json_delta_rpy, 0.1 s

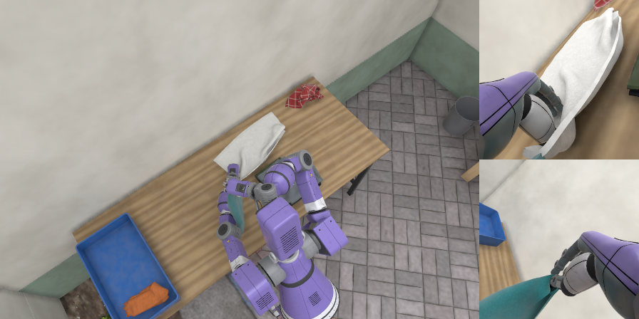R 421 35 533, 48 0 -88, 67 65 37, 0, tips 19 43 123, 22 58 126, 3 52 124, -13 50 122. L 657 -132 19, 12 -8 -99, -81 56 -14, 31, tips 15 -23 124, 21 -69 126, 4 -69 126, -12 -70 121. Base. Camera -87 275 1983, 37 -22 -90, -59 -80 -5

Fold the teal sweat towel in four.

{"right": {"position": {"x": 0.0, "y": -0.5, "z": 1.4}}, "left": {"grip": 0.29}}
